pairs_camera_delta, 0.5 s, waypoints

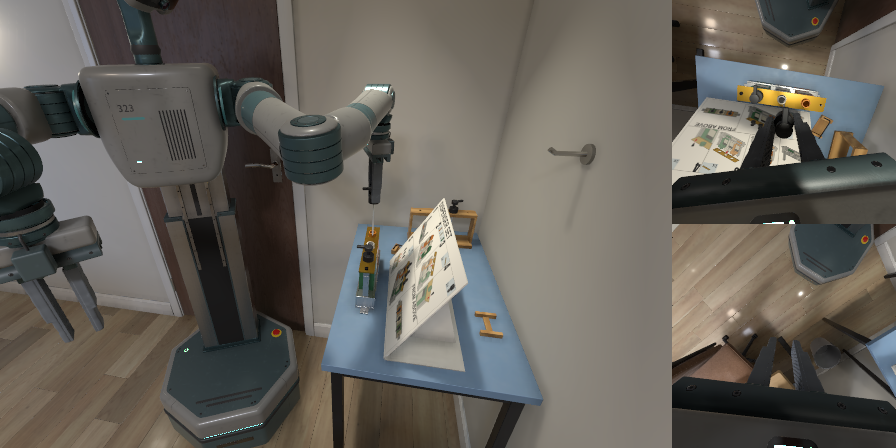R -392 157 482, 2 87 48, 82 -29 49, 26. L 110 -82 896, 2 88 48, -11 -48 87, 32. Base. Camera 1431, -1 -88 -48

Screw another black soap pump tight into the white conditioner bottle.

R: position x=+1 y=+0 z=+0 | L: position x=-5 y=+70 z=+32 rotation rx=+0.2 ry=+2.3 rz=+1.1 grip=-32 | base forward=+0 left=+0 turn_left=+0.0
